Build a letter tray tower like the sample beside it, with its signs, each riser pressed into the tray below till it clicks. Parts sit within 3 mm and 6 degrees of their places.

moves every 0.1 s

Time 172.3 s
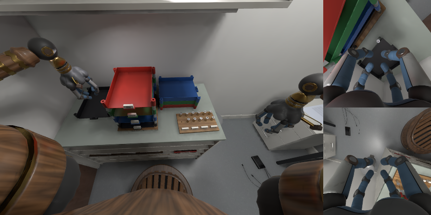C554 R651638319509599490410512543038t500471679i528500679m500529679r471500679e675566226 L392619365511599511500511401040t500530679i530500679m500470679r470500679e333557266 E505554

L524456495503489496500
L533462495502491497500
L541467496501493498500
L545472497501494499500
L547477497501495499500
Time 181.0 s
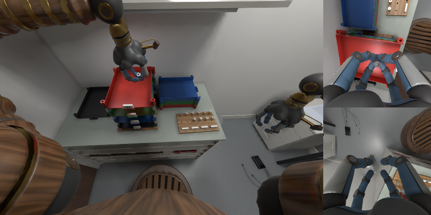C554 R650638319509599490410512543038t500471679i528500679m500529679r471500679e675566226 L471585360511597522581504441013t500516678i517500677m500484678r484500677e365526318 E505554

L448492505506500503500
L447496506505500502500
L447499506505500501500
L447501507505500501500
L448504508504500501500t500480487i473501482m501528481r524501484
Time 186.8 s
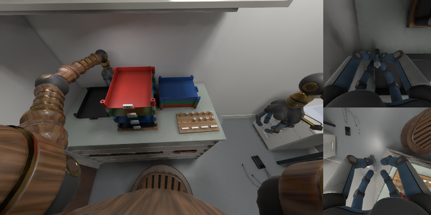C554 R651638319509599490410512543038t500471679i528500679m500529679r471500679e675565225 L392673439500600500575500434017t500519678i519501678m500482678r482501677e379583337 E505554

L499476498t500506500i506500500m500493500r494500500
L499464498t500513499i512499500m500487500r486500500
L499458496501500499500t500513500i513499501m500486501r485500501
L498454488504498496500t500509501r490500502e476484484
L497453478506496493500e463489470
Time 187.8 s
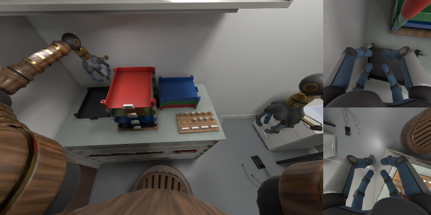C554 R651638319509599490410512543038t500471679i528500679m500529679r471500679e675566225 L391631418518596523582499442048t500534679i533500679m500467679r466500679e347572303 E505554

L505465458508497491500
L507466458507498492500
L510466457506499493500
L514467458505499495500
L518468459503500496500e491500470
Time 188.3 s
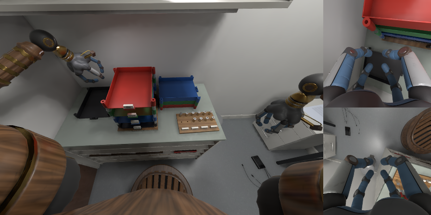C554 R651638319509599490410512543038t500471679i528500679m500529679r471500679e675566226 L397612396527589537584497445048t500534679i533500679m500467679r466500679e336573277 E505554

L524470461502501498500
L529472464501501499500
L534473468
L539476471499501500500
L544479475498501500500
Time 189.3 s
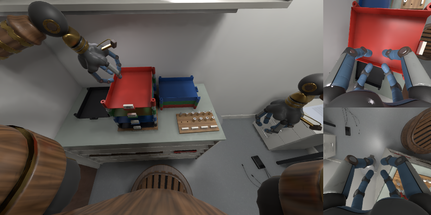C554 R651638319509599490410512543038t500471679i528500679m500529679r471500679e675566226 L441590369526591532583496445048t500534679i533500679m500467679r466500679e340550289 E505554

L553496492495501501500
L553498493495501500500
L553500494494500500500
L552503494494500500500
L552507494495501500500
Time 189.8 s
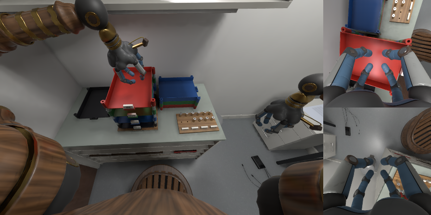C554 R651638319509599490410512543038t500471679i528500679m500529679r471500679e675566226 L471590365524595521583491445048t500534679i533500679m500467679r466500679e358537315 E505554

L552509493495501500500
L550513492495501500500
L549516492495501500500
L547520491496501500500
L545523490496501499500
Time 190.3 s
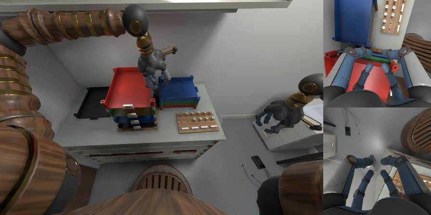C554 R650638319509599490410512543038t500471679i528500679m500529679r471500679e675566226 L500598362523597511582487445048t500534679i533500679m500467679r466500679e381535336 E505554

L543526489496502499500
L541529489497502500500
L540531487498502500500
L539533487498502500500
L538534487498501501500
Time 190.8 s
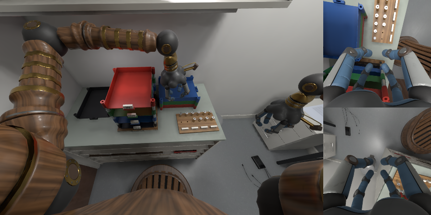C554 R650638319509599490410512543038t500471679i528500679m500529679r471500679e674566225 L524615355522598504581484443048t500534679i533500679m500467679r466500679e404542350 E505554

L537534487498501502500
L537535486499502503500
L537535486499502504500
L537535486499502504500
L537535486500503504500
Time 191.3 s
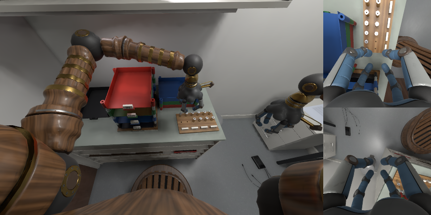C554 R650638319509599490410512543038t500471679i528500679m500529679r471500679e674566225 L545635348514599500580488441048t500534679i533500679m500467679r466500679e432550358 E505554

L537534486500503504500
L537535486500502505500
L537535486500502505500
L537534486501502504500
L535533487501502503500
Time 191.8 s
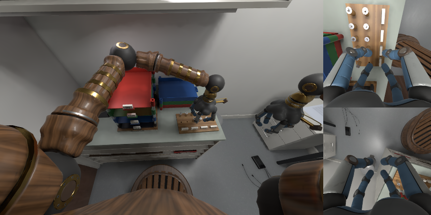C554 R650638319509599490410512543038t500471679i528500679m500529679r471500679e674566226 L566655341504600498578496438048t500534679i533500679m500467679r466500679e463561357 E505554

L532531488501502503500
L524523491501502501500
L516514494501501500500
L507507497
hold
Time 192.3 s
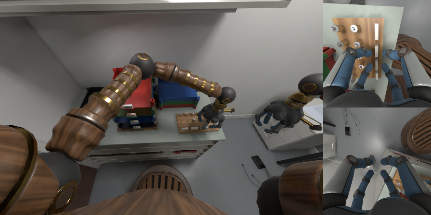C554 R650638319509599490410512543038t500471679i528500679m500529679r471500679e674565226 L578667337500600499577500436048t500534679i533500679m500467679r466500679e479568353 E505554

hold
hold
hold
hold
hold
L498498499
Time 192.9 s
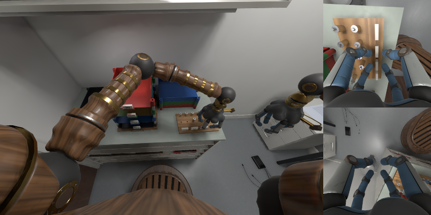C554 R650638319509599490410512543038t500471679i528500679m500529679r471500679e674566226 L578667337500600499577499436048t500534679i533500679m500467679r466500679e479568353 E505554

hold
hold
hold
L500506500501501500500
L501514500
L500522500
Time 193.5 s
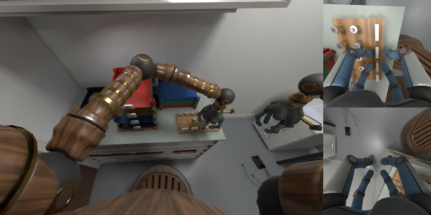C554 R650638319509599490410512543038t500471679i528500679m500529679r471500679e674566226 L579670337500600500576500435048t500534679i533500679m500467679r466500679e479570352 E505554

L499527500
L499527499
L499521499
L498512498
hold
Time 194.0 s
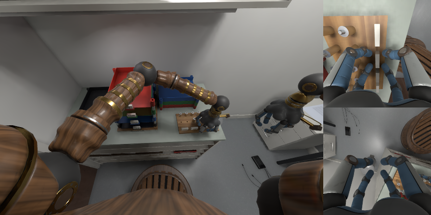C554 R650638319509599490410512543038t500471679i528500679m500529679r471500679e674566226 L579683337500600500576500435048t500534679i533500679m500467679r466500679e481577351 E505554

hold
hold
Lt500497500i498500500m500503500r503500500
Lt500491500i492500500m500508500r508500500
Lt500488500i488500500m500512500r512500500
Lt500487500i488500500m500512500r512500500
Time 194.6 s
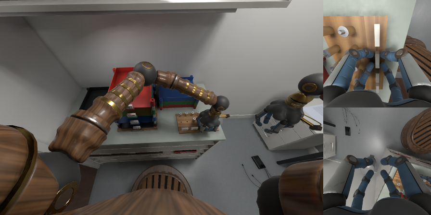C554 R650638319509599490410512543038t500471679i528500679m500529679r471500679e674566226 L579682337500600500576500435030t500524679i526500679m500475679r474500679e481577351 E505554

Lt500487500i487500500m500513500r513500500
Lt500496499i496500499m500504499r505500499
Lt500496497i493500496m500507496r507500496
Lt500492493i487501491m499513491r512500491
L499498500t500488492i482501488m499518488r517499489
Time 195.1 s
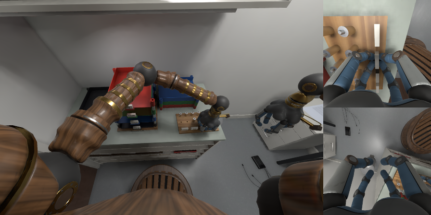C554 R650638319509599490410512543038t500471679i528500679m500529679r471500679e674566226 L579682337500600500576500435016t500518678i518498677m501482677r483502677e481577351 E505554

L499488499i484502490m499516490r515498491
L499476499i487506493m496513493r511495494
L499467499i488508494r509493495
L497461498i488509494m494512494r509492495
L491455498499500499500i488510493
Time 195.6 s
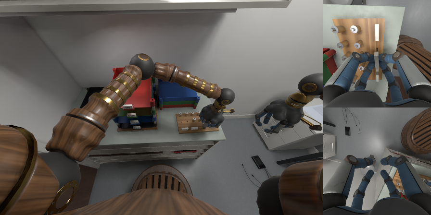C554 R650638319509599490410512543038t500471679i528500679m500529679r471500679e674566226 L578666337501600500576499435013t500516677i516496676m503484676r485504675e479569353 E505554

L482454496498500498500
L472456495496500496500i488511493m494512493r509490495
L465458494495501495500
L461460494495501495500i488513493m493512493r509489495e449489509
L460462493495501495500
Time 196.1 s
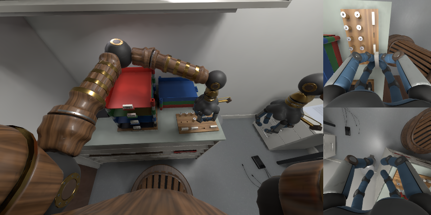C554 R650638319509599490410512543038t500471679i528500679m500529679r471500679e674566226 L562643334510599494575488435013t500517677i516496676m503484676r485503676e456557358 E505554

L459463494495501495500
L458464494496501496500t501490495i488513493m492512493r509488495
L457466494496501497500
L456466494496500497500
L456466495496500497500t501490494m491512493r510487494
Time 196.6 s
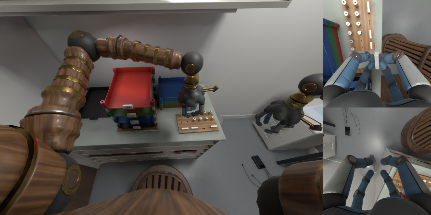C554 R650638319508599490410512543038t500471679i528500679m500529679r471500679e674566225 L539623331518598488573478435013t500517677i516497676m503484676r485503676e426550357 E505554

L456467496497501498500
L455468497498501499500
L454469497t501490494m490512493
L454470498
L454471499500500501500
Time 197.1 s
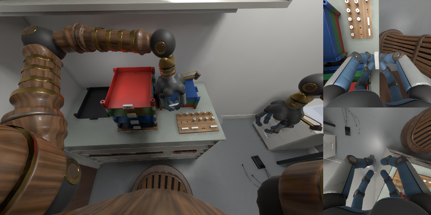C554 R650638319508599490410512543038t500471679i528500679m500529679r471500679e674566225 L515606330520597486572476435013t500517677i516496676m503484676r485503676e399544348 E505554

L452472500501499502500t501490494m489512493
L451474502501499503500t501490494
L451476503502500504500t501490494m488512493
L450478504502500504500t501490494
L449481506502499504500t501489494
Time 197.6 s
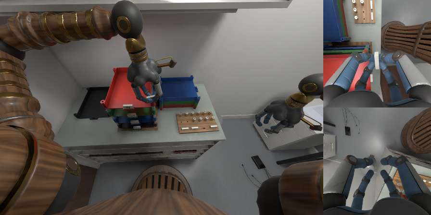C554 R650638319508599490410512543038t500471679i528500679m500529679r471500679e674566226 L488593332516598491574482435013t500517677i516496676m502484676r485503676e376538333 E505554

L448485507503499505500t501489494
L447488508503499505500t502489493
L446490509502499504500t502489493
L446494510502499504500t502489493
L446497511502499504500t502489493
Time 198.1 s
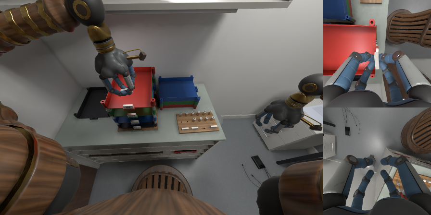C554 R651638319508599490410512543038t500471679i528500679m500529679r471500679e675566226 L459587337509599496576490435013t500516677i516496676m502484676r485503676e356539313 E505554

L446500511501499503500t502489493e473507463
L446502512501499503500t502489493e474495456
L446505512502499503500t502489493e478495457
L447508512502499503500t502489493e481503462
L448513512501499503500t502489494e484497462
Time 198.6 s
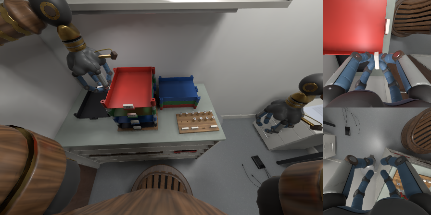C554 R651638319509599490410512543038t500471679i528500679m500529679r471500679e675566226 L429590344505600498577495436013t500516677i516496676m502484676r485503676e342541290 E505554

L449516512501499503500t502489494e487498465
L450520512t502489494e488511471
L453524511501499502500t502489493
L455529510t502489493
L458533510501500502500t502489493
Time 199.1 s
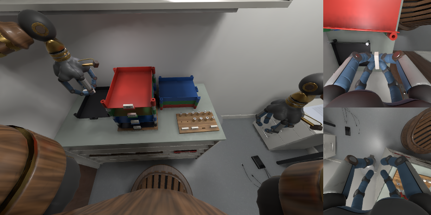C554 R651638319509599490410512543038t500471679i528500679m500529679r471500679e675566226 L403604350502600499578497437013t500516677i516496676m502484676r485503676e335548273 E505554

L462538509501500502500t502489493
L467542507501500502500t502489493
L471545505t502489493
L474547505t502489493
L476548504501500502500t502489493
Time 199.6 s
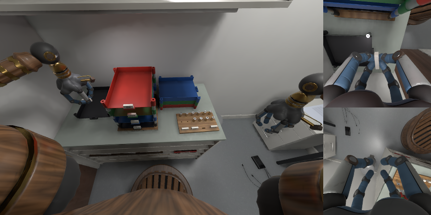C554 R651638319509599490410512543038t500471679i528500679m500529679r471500679e675566226 L386628354501600499578499437013t500516677i516496676m502484676r485503676e333562266 E505554

L478549504501501502500t502489493
L479549504t502489493
L479549503501501500500t502489494
L478549503t502489494
L478549503501501500500t502489494e503528496
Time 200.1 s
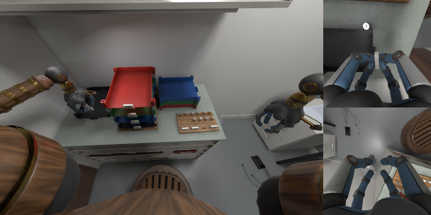C554 R651638319509599490410512543038t500471679i528500679m500529679r471500679e675566226 L374655356500600499577499436013t500517677i516496676m502484676r485503676e333576261 E505554

L477546504t502489493e503527495
L477541504501501500500t502489493e503523495
L481531503501502500500t502489493
L487520502t502489493
L494509501t502489493
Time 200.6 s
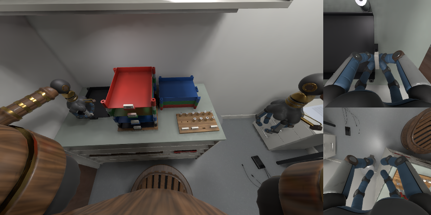C554 R651638319509599490410512543038t500471679i528500679m500529679r471500679e675566226 L363673358501600500575499434013t500516677i516496676m502484676r485503676e334587259 E505554

Lt502489494
Lt502489494
Lt502489494
Lt502489493
Lt502489493
Lt502489493
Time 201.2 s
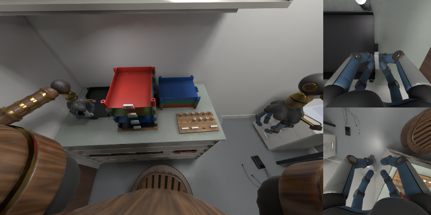C554 R651638319509599490410512543038t500471679i528500679m500529679r471500679e675566226 L363673358500600500575500434013t500516677i516496676m502484676r485503676e334587259 E505554

L501500500t502489493
Lt502489494
Lt502489494
Lt502489494
Lt502489493
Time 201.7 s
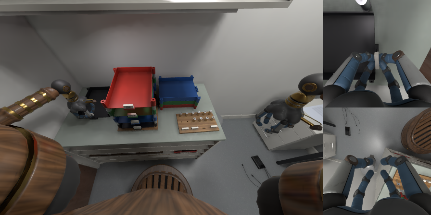C554 R651638319509599490410512543038t500471679i528500679m500529679r471500679e675566226 L364674358500600500575500434013t500517677i516496676m502484676r485503676e334587259 E505554

L501503499500502501500t502489493
L503509500501504501500t502489493
L503513501501505501500t502489493m488513492
L501515500t502489493
L500513499t502489494
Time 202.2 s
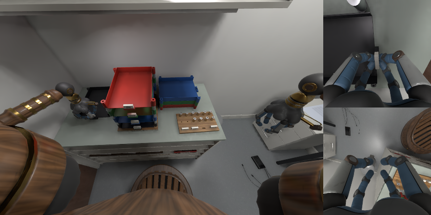C554 R651638319509599490410512543038t500471679i528500679m500529679r471500679e675566226 L364679359499600500571501430013t500516677i516496676m502484676r485503676e335589261 E505554

L500510499t502489494
L500508499t502489494
L500507499t502489493
L500505499t502489493
Lt502489493
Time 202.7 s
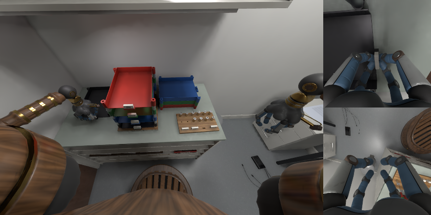C554 R651638319509599490410512543038t500471679i528500679m500529679r471500679e675566226 L364684359499600501571501430013t500517677i516496676m502484676r485503676e335591261 E505554

Lt502489493
Lt502489493
Lt502489493
Lt501494497i494504497m496506497r505496498
Lt500500501i499500500m500501500r501500500
Lt500501500i501500500m500499500r499500500
L501500499t500502500i502501500m499498500r498499500
Lt500502499i502501500m499498500r497499500
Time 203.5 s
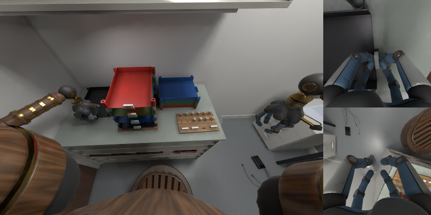C554 R651638319509599490410512543038t500471679i528500679m500529679r471500679e675566226 L364684359499600501571501430016t500518677i517495676m503483677r483504676e335591261 E505554

Lt500503500i503501500m499497500r497499500
Lt500509500i510503501m498490501r490497501
Lt500510501i512504502m498489501r489497502
Li509503502m498491502r491497502
hold
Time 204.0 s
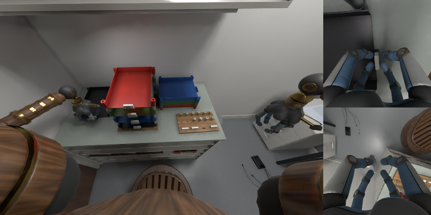C554 R651638319509599490410512543038t500471679i528500679m500529679r471500679e675566226 L365684359499600501571501430037t500529678i528499678m501472678r473501678e335592261 E505554

L499493499t500501501i501501501r498499501
L500482499e499494501
L501470500e497487500
L504460500e496481502
L509454500e496477504
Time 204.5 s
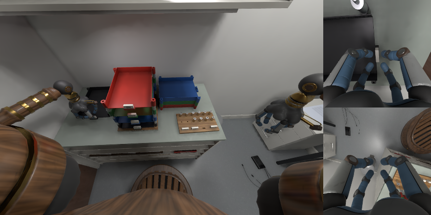C554 R651638319509599490410512543038t500471679i528500679m500529679r471500679e675566226 L365672359499600501571502430040t500530679i530500679m500471679r471500678e334586260 E505554

L515452501500499501500e497476508
L519451502e498475511
L522452502499499501500e499476514
L524453501500499500500
L526454500500499500500
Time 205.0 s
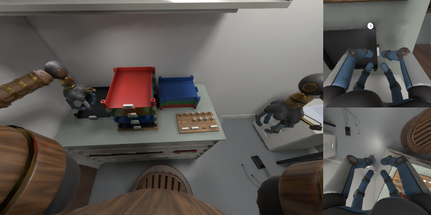C554 R651638319509599490410512543038t500471679i528500679m500529679r471500679e675566226 L376645360497600502573503431040t500530679i529500679m500471679r471500678e333572265 E505554

L527454500500499500500
L528455499501499500500
L529456497
L530457496501499499500
L531458495502499498500
